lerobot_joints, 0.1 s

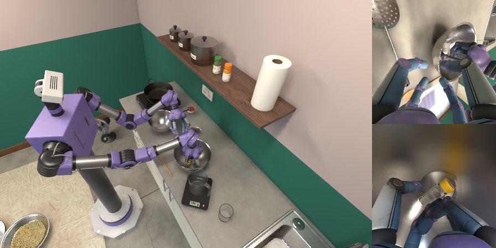R joints 58 -17 44 35 -120 -58, 773 -43 44, 10 7 -99, -36 93 3, 75, tips 0 -47 179, -27 0 110, 0 47 179, 15 0 140. L joints 41 0 89 92 -142 -129, 696 116 158, 22 -55 -81, 87 -27 42, 51, tips 0 35 179, 35 0 180, 0 -35 179, -35 0 179. Camera 662 -839 1248, 5 69 -72, 100 -7 0
{"right_j1.pos": 58.5, "right_j2.pos": -16.7, "right_j3.pos": 44.1, "right_j4.pos": 34.7, "right_j5.pos": -119.6, "right_j6.pos": -57.5, "right_grip.pos": 38, "right_thumb_x.pos": 0.0, "right_thumb_y.pos": -47.1, "right_thumb_z.pos": 179.0, "right_index_x.pos": -26.5, "right_index_y.pos": 0.0, "right_index_z.pos": 110.4, "right_middle_x.pos": -0.1, "right_middle_y.pos": 47.4, "right_middle_z.pos": 179.0, "right_ring_x.pos": 15.3, "right_ring_y.pos": 0.2, "right_ring_z.pos": 139.8, "left_j1.pos": 40.9, "left_j2.pos": 0.4, "left_j3.pos": 88.5, "left_j4.pos": 91.8, "left_j5.pos": -142.5, "left_j6.pos": -129.0, "left_grip.pos": 26, "left_thumb_x.pos": 0.0, "left_thumb_y.pos": 35.2, "left_thumb_z.pos": 179.3, "left_index_x.pos": 34.6, "left_index_y.pos": -0.4, "left_index_z.pos": 179.6, "left_middle_x.pos": -0.1, "left_middle_y.pos": -34.9, "left_middle_z.pos": 179.4, "left_ring_x.pos": -34.6, "left_ring_y.pos": -0.3, "left_ring_z.pos": 179.0}

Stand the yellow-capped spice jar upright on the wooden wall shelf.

{"right_j1.pos": 58.2, "right_j2.pos": -16.7, "right_j3.pos": 42.8, "right_j4.pos": 33.4, "right_j5.pos": -117.4, "right_j6.pos": -58.7, "right_grip.pos": 39, "right_thumb_x.pos": 0.0, "right_thumb_y.pos": -47.1, "right_thumb_z.pos": 179.3, "right_index_x.pos": -26.0, "right_index_y.pos": 0.0, "right_index_z.pos": 114.1, "right_middle_x.pos": 0.0, "right_middle_y.pos": 47.5, "right_middle_z.pos": 179.4, "right_ring_x.pos": 21.6, "right_ring_y.pos": 0.2, "right_ring_z.pos": 129.0, "left_j1.pos": 40.9, "left_j2.pos": 0.4, "left_j3.pos": 88.5, "left_j4.pos": 91.8, "left_j5.pos": -142.5, "left_j6.pos": -129.0, "left_grip.pos": 26, "left_thumb_x.pos": 0.0, "left_thumb_y.pos": 35.2, "left_thumb_z.pos": 179.3, "left_index_x.pos": 34.7, "left_index_y.pos": -0.4, "left_index_z.pos": 179.6, "left_middle_x.pos": -0.1, "left_middle_y.pos": -35.1, "left_middle_z.pos": 179.4, "left_ring_x.pos": -35.2, "left_ring_y.pos": -0.3, "left_ring_z.pos": 179.0}
